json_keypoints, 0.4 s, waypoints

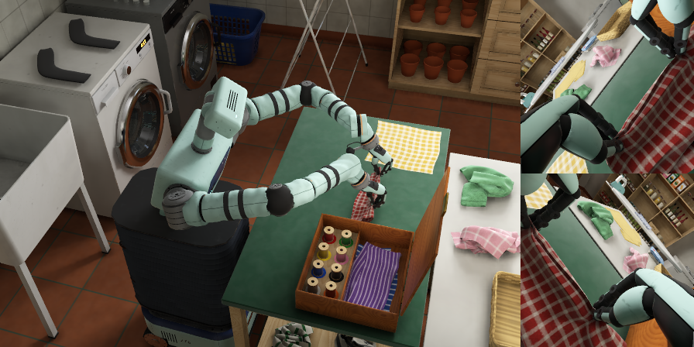R 674 93 73, 2 1 -100, 98 17 2, 0, tips 13 34 105, 20 41 105, 3 39 106. L 671 244 72, 3 0 -100, -99 16 -3, 0, tips 14 -27 104, 17 -39 104, 2 -38 105. Base. Camera 797 -1301 1550, -25 67 -69, 95 31 -5
{"right": {"points": [671.5, 92.7, 192.7, 664.4, 91.7, 72.5, 684.1, 95.2, 73.0], "thumb": [13.4, 33.6, 105.2], "index": [19.6, 41.4, 105.3], "middle": [3.5, 39.0, 106.3]}, "left": {"points": [667.0, 244.4, 191.7, 660.9, 245.8, 71.4, 680.6, 242.6, 72.0], "thumb": [13.6, -26.9, 103.9], "index": [16.6, -39.0, 104.4], "middle": [2.3, -37.8, 105.1]}, "base": [0.0, 0.0, 0.000]}

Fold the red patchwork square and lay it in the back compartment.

{"right": {"points": [655.8, 91.6, 237.8, 653.6, 91.5, 117.4, 673.3, 94.9, 118.7], "thumb": [15.2, 55.6, 95.7], "index": [15.6, 27.4, 98.6], "middle": [4.7, 31.7, 102.1]}, "left": {"points": [655.2, 245.0, 237.4, 652.8, 245.7, 117.1, 672.5, 242.3, 118.3], "thumb": [15.1, -45.1, 97.7], "index": [16.3, -26.7, 98.3], "middle": [4.2, -31.9, 101.6]}, "base": [0.0, 0.1, 0.000]}
